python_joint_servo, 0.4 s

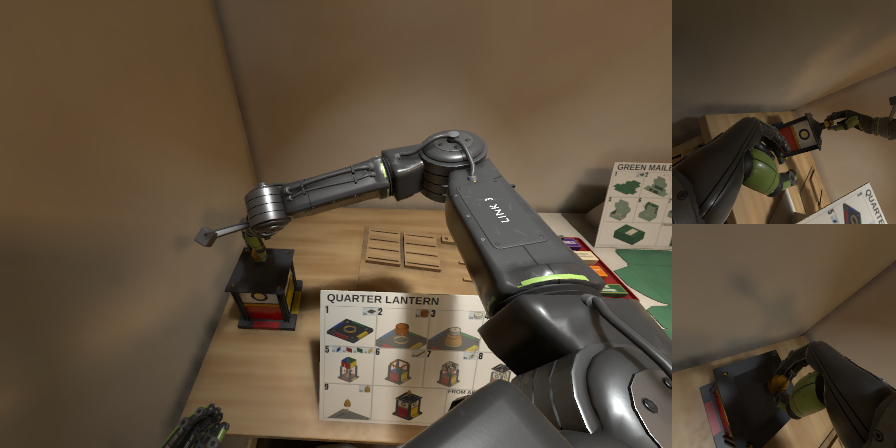R joints 96 28 -105 101 56 -65 79, 539 -57 228, 1 1 -100, 99 11 1, 17, tips 13 31 124, 24 65 125, 6 61 125, -11 43 56, -22 42 51. L joints -49 11 -4 125 118 -21 -12, 273 100 151, 42 -90 8, -88 -39 26, 26, tips 15 -27 124, 21 -67 125, 4 -67 126, -12 -68 122, -27 -70 109. Torso joints 463. Base. Camera 96 -38 679, 67 -34 -66, -45 -89 0
right.servo_j([1.680, 0.490, -1.833, 1.768, 0.969, -1.130, 1.375])
right.gripper.move(0.017)
right.move_thumb(0.013, 0.031, 0.124)
right.move_index(0.024, 0.065, 0.125)
right.move_middle(0.006, 0.061, 0.125)
right.move_ring(-0.011, 0.043, 0.056)
right.move_little(-0.022, 0.042, 0.051)
left.servo_j([-0.848, 0.193, -0.069, 2.181, 2.061, -0.372, -0.209])
left.gripper.move(0.026)
left.move_thumb(0.015, -0.027, 0.124)
left.move_index(0.021, -0.067, 0.125)
left.move_middle(0.004, -0.067, 0.126)
left.move_ring(-0.012, -0.068, 0.122)
left.move_little(-0.027, -0.070, 0.109)
torso.move(0.463)
base.move(0.000, 0.000, 0.000)

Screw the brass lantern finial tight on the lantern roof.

right.servo_j([1.680, 0.411, -1.823, 1.740, 0.968, -1.325, 1.621])
right.gripper.move(0.002)
right.move_thumb(0.020, 0.060, 0.112)
right.move_index(0.022, 0.051, 0.120)
right.move_middle(0.005, 0.049, 0.119)
right.move_ring(-0.011, 0.044, 0.056)
right.move_little(-0.021, 0.041, 0.051)
left.servo_j([-0.849, 0.195, -0.070, 2.185, 2.059, -0.369, -0.207])
left.gripper.move(0.025)
left.move_index(0.021, -0.067, 0.126)
left.move_ring(-0.012, -0.067, 0.122)
torso.move(0.462)
